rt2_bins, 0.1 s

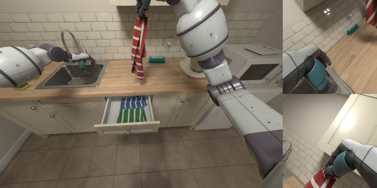R 837 -57 1410, 66 25 -71, 67 25 70, 0, tips 21 47 154, 30 64 155, 6 62 155. L 893 333 1062, 23 -10 -97, -88 41 -26, 64, tips 21 -15 153, 30 -100 155, 6 -100 154. Base. Head -5 45. Camera 196 -7 1448, 70 -6 -71, -9 -100 0

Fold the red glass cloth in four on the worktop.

0 128 128 128 128 128 128 255 128 128 128 128 128 128 128 128 128 128 128 128 128 128 128 116 128 128 128 128 128 128 128 128 128 128 128 128 128 128
